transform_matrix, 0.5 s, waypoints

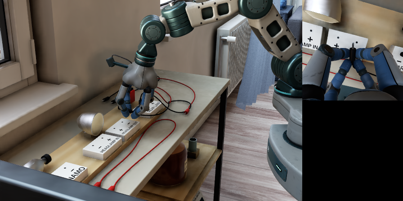R 574 -99 84, 24 -5 -97, -80 -58 -17, 15, tips 0 -19 157, 19 0 157, 0 16 156, -15 0 156. Base. Camera 517 1042 576, 0 -93 -37, -100 0 0
matrix: 0.552 -0.800 0.235 0.574 -0.816 -0.576 -0.046 -0.099 0.172 -0.166 -0.971 0.084; gripper: 0.015; thumb: 0.000 -0.019 0.157; index: 0.019 0.000 0.157; middle: 0.000 0.016 0.156; ring: -0.015 0.000 0.156
base: 0.000 0.000 0.000

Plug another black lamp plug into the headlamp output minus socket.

matrix: 0.629 -0.775 0.060 0.579 -0.776 -0.630 -0.008 -0.102 0.045 -0.042 -0.998 0.088; gripper: 0.012; thumb: 0.000 -0.016 0.156; index: 0.015 0.000 0.155; middle: 0.000 0.014 0.155; ring: -0.014 0.000 0.155
